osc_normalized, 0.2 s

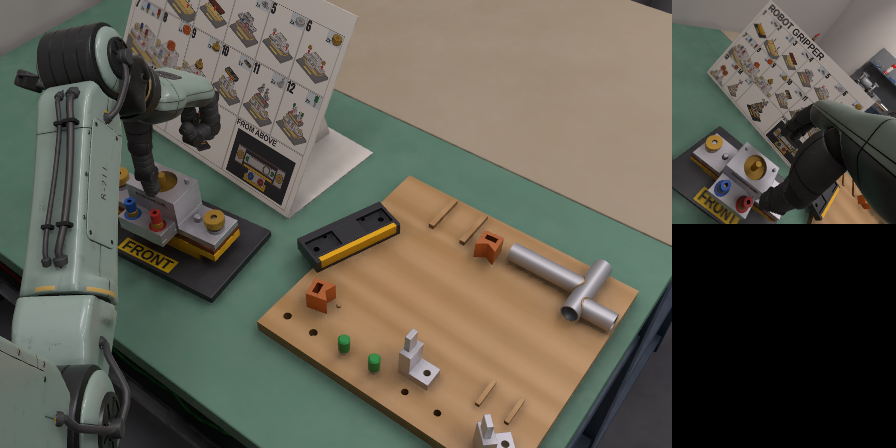R 643 197 156, 2 0 -100, 100 -6 2, 95, tips 20 1 149, 31 114 150, 8 117 150, -14 49 80. Base. Camera 15 -265 819, 64 25 -73, 36 -93 -1

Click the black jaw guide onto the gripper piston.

[0.049, -0.178, 0.030, -0.007, 0.003, 0.205, -0.38, 0.001, 0.029, -0.001, 0.000, -0.042, 0.001, 0.000, -0.041, 0.000, 0.000, 0.000, 0.000, 0.000, 0.000, 0.000]
